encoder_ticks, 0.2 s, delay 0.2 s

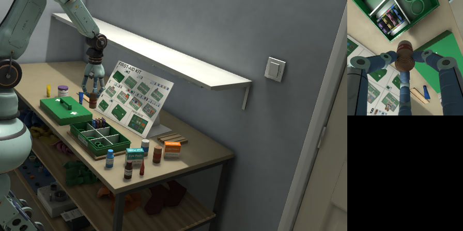R joints -5 13 120 -1 40 -107, 391 39 179, 0 1 -100, -39 92 0, 30, tips 0 -23 146, 19 11 146, -20 11 146. Torso joints 286. Base. Camera -406 -1406 779, 63 68 -38, 77 -63 14
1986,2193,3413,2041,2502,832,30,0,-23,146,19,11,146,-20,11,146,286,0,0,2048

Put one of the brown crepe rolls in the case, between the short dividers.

2140,2246,3376,2064,2482,840,15,0,-18,144,11,6,143,-13,7,143,286,0,0,2048
